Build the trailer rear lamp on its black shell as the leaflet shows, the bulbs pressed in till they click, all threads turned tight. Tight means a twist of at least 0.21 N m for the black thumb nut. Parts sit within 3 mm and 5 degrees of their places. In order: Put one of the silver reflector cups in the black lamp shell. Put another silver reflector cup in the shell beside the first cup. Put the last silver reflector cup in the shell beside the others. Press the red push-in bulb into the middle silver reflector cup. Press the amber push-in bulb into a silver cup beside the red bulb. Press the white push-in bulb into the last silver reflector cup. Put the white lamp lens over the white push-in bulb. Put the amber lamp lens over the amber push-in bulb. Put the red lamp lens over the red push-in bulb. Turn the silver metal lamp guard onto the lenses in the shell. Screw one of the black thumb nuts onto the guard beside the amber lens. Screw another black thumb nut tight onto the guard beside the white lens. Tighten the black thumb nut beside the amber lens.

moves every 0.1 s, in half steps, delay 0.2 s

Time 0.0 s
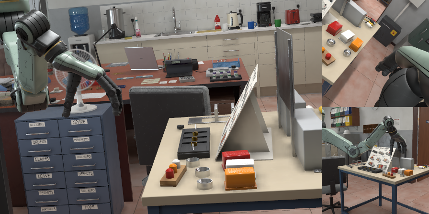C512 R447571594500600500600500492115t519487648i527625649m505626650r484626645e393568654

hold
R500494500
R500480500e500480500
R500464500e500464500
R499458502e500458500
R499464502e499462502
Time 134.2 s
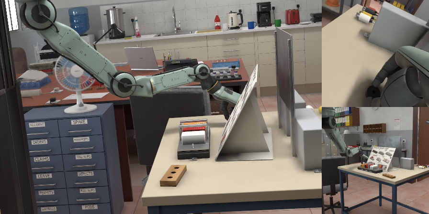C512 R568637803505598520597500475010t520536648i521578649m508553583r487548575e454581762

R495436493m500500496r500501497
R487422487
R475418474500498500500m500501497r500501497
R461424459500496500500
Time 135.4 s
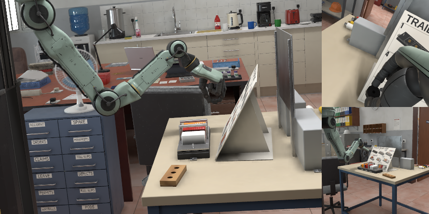C512 R540608774505598521599498483011t520536648i521578649m508554576r487552567e435598746

R449502411500492503500
R455502407500492503500
R460500404499494502500
R467500402499494502500
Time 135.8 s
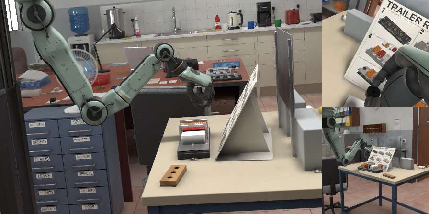C512 R528608754503598521599499489011t520536648i521578649m508554576r487552567e425603738

R474502400500494503500
R480502400500494503500
R485500399500494500500
R487502398500494500500
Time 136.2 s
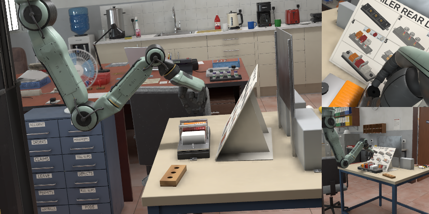C512 R521608735502598521600500493011t520536648i521578649m508554576r487552567e421604730

R488508399499496502500
R490514400
R491526411
R492538425
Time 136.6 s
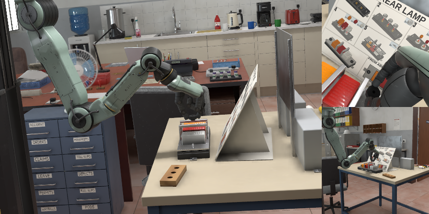C512 R518609712501598521600500497011t520536648i521578649m508554576r487552567e422603722

R495546449
R496546473
R498538490
R500530497
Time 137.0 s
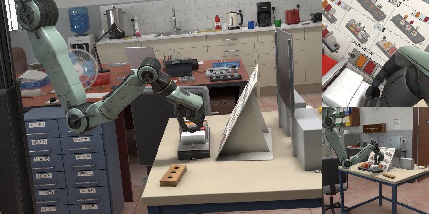C512 R516619697500598521600500497011t520536648i521578649m508554576r487552567e419603719

R500518500
hold
hold
hold
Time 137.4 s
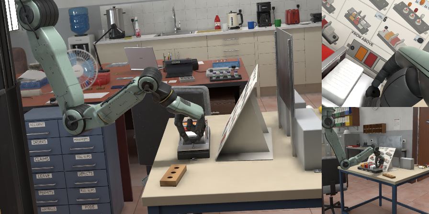C512 R516624697501598521600500497011t520536648i521578649m508554576r487552567e417604720

hold
R499502502
R499506502
R500508500500500497500
R500508500
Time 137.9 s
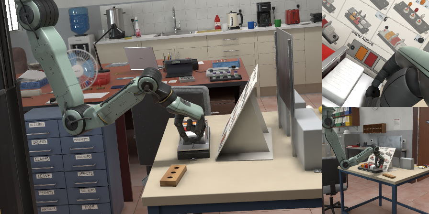C512 R516624697501598521600500497011t520536648i521578649m508554576r487552567e417604720

R500508500500500500500
R500510500
R500510500
R499508502
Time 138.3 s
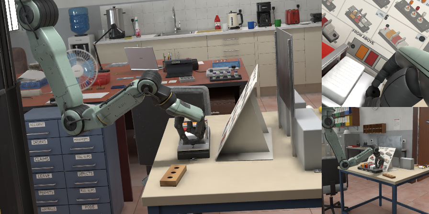C512 R516626697501598521600499497011t520536648i521578649m508554576r487552567e416605720

R500508500
R500506500
hold
hold
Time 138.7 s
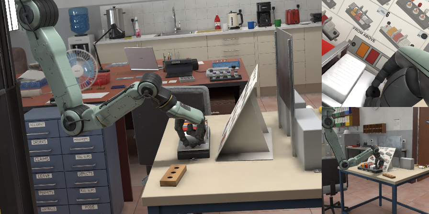C512 R516628697501598521600499497011t520536648i521578649m508554576r487552567e416605721

Rt501506499i501494499
R500498500t500501500i500499500
Rt500499500i500501500
hold
R499498502489500501500t500499500i500501500
R499498504476500501500
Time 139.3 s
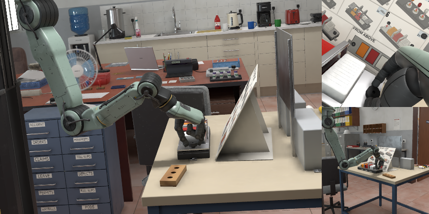C512 R516628697501598521600499497013t520534648i521579650m508554576r487552567e416605721

R499498507473500501500
R499498507476500501500
R499500504484500500500
R500500500
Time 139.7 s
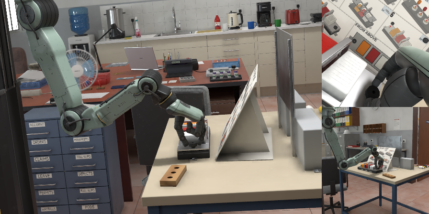C512 R516627697500600505600500497014t520534648i521580650m508554576r487552567e414606724

Ri500500499
hold
R497500503i500499499
R482500516
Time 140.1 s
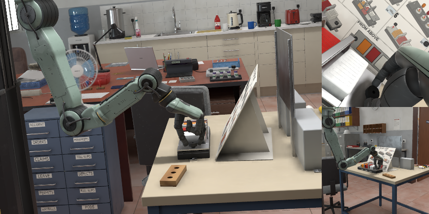C512 R516627697500600500600500497014t520534648i521580649m508554576r487552567e414606725

R465500520i500499500
R470502483
R491504445i502489499
R533504457i501483498
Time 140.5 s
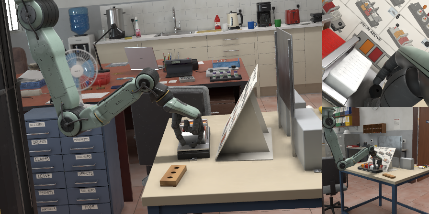C512 R512627698502600500600498497021t520534648i520593650m508554576r487552567e410607726

R568502497i501483498
R555500543t500498500i500495500m500499503r500499502
R515498572t501499500i499502501m500499506r500498505
R464500553t510507500i499504501r500498505
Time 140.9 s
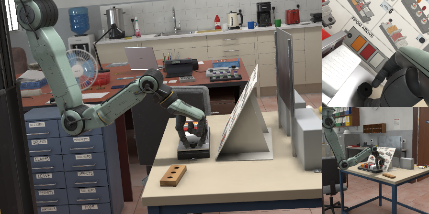C512 R520628694500600500600500497018t515527649i521576649m508553576r487552567e418604723

R433500509t514515499i500503500m500500503
R446502455t504505499i500502500m500500503r500499503
R485502428t500501500i500502500r500499505
R535504443t498498500i499492499m500500504r500499504
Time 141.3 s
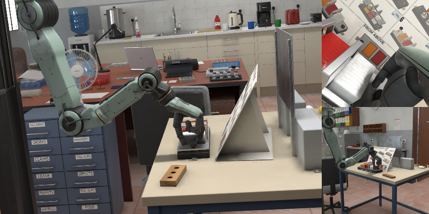C512 R512627701501600500600499497017t521532648i521583650m508552582r487550572e410607727

R567502491500502503500i499486498m500500503
R555498543t499499500i500496499m500500503r500500501
R515498575i499500500m500500503r500500502
R464498553t509509500
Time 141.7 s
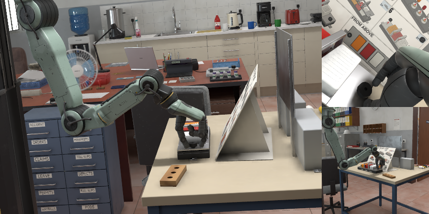C512 R521628695499600500600501497025t511522648i520580649m508552586r487549577e419604723

R431500505t511515500
R446502455t503505500r500500501
R487502429t500501500m500500501
R535504446t498498500
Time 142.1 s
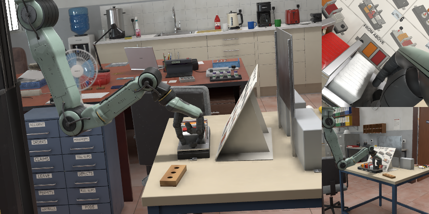C512 R512627701501600500600499497019t521531649i521586651m508552588r487549578e410607727

R568502494i500487498
R554498545i500497500
R515498572i500499500r500500501
R465498551t509509499i500501500
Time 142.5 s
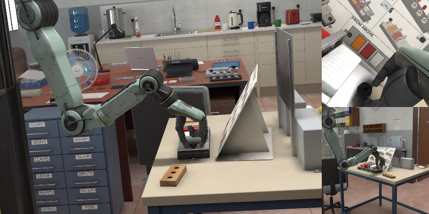C512 R520628694500600500600500497022t516525649i520581650m508552589r487549579e418604723

R431500505t510515499i500501500
R446502455t503505499
R487502429t499500500
R535504446i499490499
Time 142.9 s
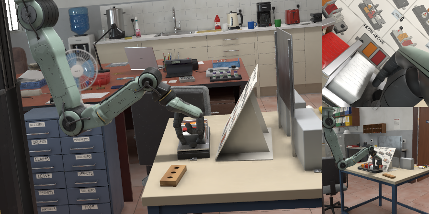C512 R512627701501600500600499497019t521531648i521586651m508552589r487549580e410607727

R569502495i500487498
R555498546i500496499m500501501
R514498574i499500500
R462498552t510509500i500502500
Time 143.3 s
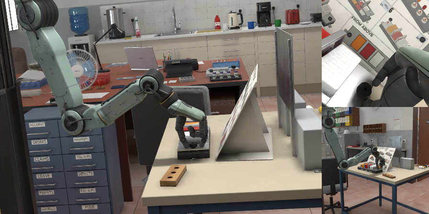C512 R521628694500600500600500497022t515525649i520581650m508552589r487549580e419604723

R431500505t512515500
R446502455t503505500
R487502429t499500500
R535504446i499490499
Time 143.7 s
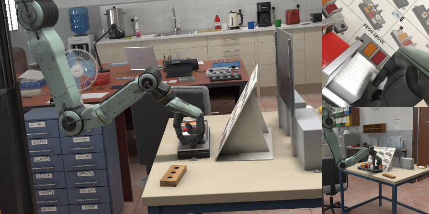C512 R512627701501600500600499497019t521531649i521587650m508553590r487549580e410607727

R568502494i500487499
R554498545i500496500
R514498574i499500500
R464498553t509509500
